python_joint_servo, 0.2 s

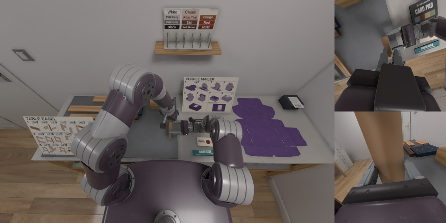R joints 8 86 41 36 -98 -93 -163, 431 -18 121, -1 100 1, 100 1 0, 70. L joints -30 24 26 104 0 12 0, 421 -17 261, 21 -12 -97, -49 -87 0, 17. Torso joints 861. Base. Head 1 55. Camera 14 0 926, 57 1 -82, 1 -100 0
right.servo_j([0.137, 1.508, 0.717, 0.625, -1.705, -1.619, -2.854])
right.gripper.move(0.070)
left.servo_j([-0.518, 0.416, 0.455, 1.812, 0.008, 0.209, -0.002])
left.gripper.move(0.017)
torso.move(0.861)
base.move(0.000, 0.000, 0.000)
head.move(0.012, 0.967)

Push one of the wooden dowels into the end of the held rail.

right.servo_j([0.136, 1.509, 0.716, 0.626, -1.705, -1.614, -2.846])
right.gripper.move(0.060)
left.servo_j([-0.538, 0.392, 0.449, 1.826, -0.014, 0.225, 0.039])
